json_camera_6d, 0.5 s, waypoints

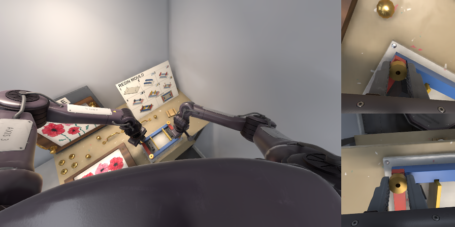R 56 147 767, 0 52 86, -78 54 -33, 24. L -191 180 744, 0 52 86, 47 -76 45, 24. Base. Camera 791, 0 -52 -86
{"right": {"position": [0.056, 0.147, 0.767], "rotation": [0.629, 0.666, -0.401, -0.777, 0.536, -0.329], "gripper": 0.024}, "left": {"position": [-0.191, 0.180, 0.744], "rotation": [-0.881, -0.405, 0.244, 0.472, -0.755, 0.455], "gripper": 0.024}, "base": [0.000, 0.000, 0.000]}

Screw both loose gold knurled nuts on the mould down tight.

{"right": {"position": [0.059, 0.147, 0.767], "rotation": [0.167, 0.843, -0.511, -0.986, 0.142, -0.088], "gripper": 0.039}, "left": {"position": [-0.189, 0.180, 0.744], "rotation": [-0.926, -0.322, 0.196, 0.377, -0.793, 0.478], "gripper": 0.039}, "base": [0.000, 0.000, 0.000]}
